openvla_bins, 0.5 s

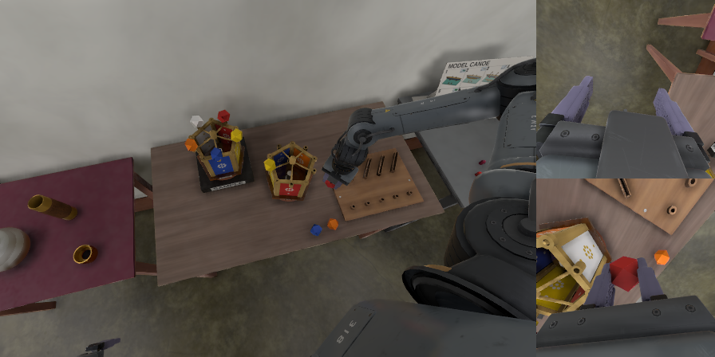R 224 10 825, 0 40 92, 80 55 -23, 35. L -414 491 616, 0 40 92, -15 -91 39, 94. Base. Camera 956, 0 -40 -92

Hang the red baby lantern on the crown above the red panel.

62 117 100 129 101 64 90 128 128 128 128 128 128 255 128 128 128
